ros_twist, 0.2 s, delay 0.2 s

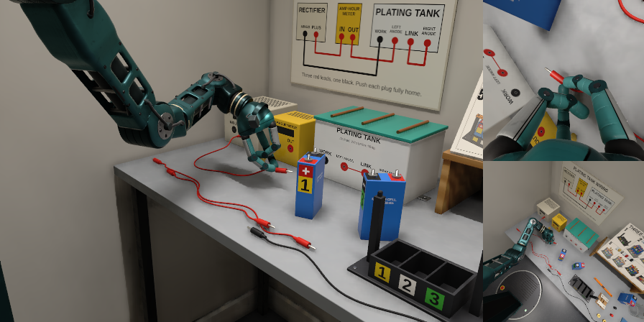R 569 -14 56, 13 -45 -88, -24 85 -47, 14, tips 0 29 106, 7 4 149, -7 4 149. Base. Camera -183 -644 437, 67 66 -35, 70 -71 0

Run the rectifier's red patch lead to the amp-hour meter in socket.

twist: {linear: {x: 0.017, y: 0.020, z: 0.074}, angular: {x: 0.00, y: 0.00, z: 0.31}}
gripper: {position: 0.018}
thumb: {thumb_x: 0.000, thumb_y: 0.000, thumb_z: 0.000}
index: {index_x: 0.000, index_y: 0.000, index_z: 0.000}
middle: {middle_x: 0.000, middle_y: 0.000, middle_z: 0.000}
cmd_vel: {linear: {x: 0.000, y: 0.000}, angular: {z: 0.00}}
